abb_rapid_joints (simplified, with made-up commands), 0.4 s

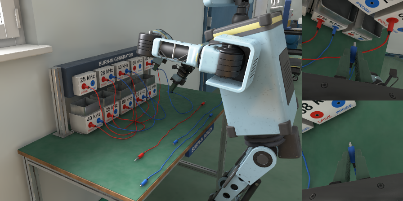R joints 111 55 -124 106 -127 36 -98, 537 -287 65, 49 16 -86, -9 -97 -23, 11. L joints 115 4 -98 85 -113 57 -77, 556 -126 250, 50 -37 -78, 7 -89 46, 11. Torso joints 471. Base. Camera -229 1217 624, 49 -80 -35, -85 -52 0
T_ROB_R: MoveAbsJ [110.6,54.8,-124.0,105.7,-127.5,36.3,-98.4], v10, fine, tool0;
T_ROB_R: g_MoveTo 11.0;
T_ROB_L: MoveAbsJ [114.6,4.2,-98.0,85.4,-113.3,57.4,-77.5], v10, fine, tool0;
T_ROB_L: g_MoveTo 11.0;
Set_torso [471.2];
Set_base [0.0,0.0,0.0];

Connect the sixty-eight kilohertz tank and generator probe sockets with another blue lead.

T_ROB_R: MoveAbsJ [107.9,50.7,-123.0,95.6,-117.9,29.5,-111.8], v150, fine, tool0;
T_ROB_R: g_MoveTo 0.0;
T_ROB_L: MoveAbsJ [112.2,1.9,-97.1,75.9,-109.9,51.9,-88.6], v100, fine, tool0;
T_ROB_L: g_MoveTo 0.0;
Set_torso [472.2];
Set_base [0.0,0.1,0.0];
